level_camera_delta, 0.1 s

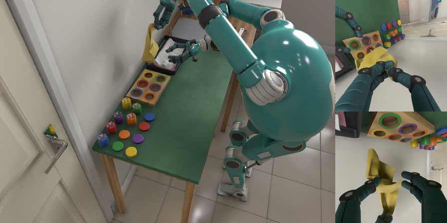R 22 838 1083, -96 18 -21, 21 0 -98, 44, tips 0 -31 145, 12 30 147, -12 30 146. L -41 685 1091, -45 71 -54, -48 -70 -52, 0, tips 0 -2 141, 12 -2 145, -12 -4 147. Base. Camera 1009, 1 76 65, 100 -1 0

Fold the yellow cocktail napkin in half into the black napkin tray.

R499500498500502500501t500499500i500501500m500500500 L500498501501496501500t500478484i500521487m500524485 B500500500
